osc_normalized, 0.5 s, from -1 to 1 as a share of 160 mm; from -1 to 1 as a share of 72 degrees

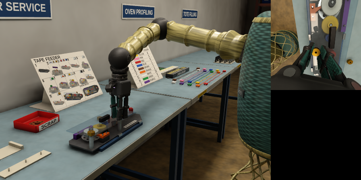R 643 -116 94, 0 -1 -100, 69 -72 0, 22. Base. Camera 550 985 488, 3 -97 -25, -100 -3 2

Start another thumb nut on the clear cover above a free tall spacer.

[0.000, 0.000, 0.000, 0.004, -0.004, -0.732, 0.68, 0.000, 0.000, 0.000]
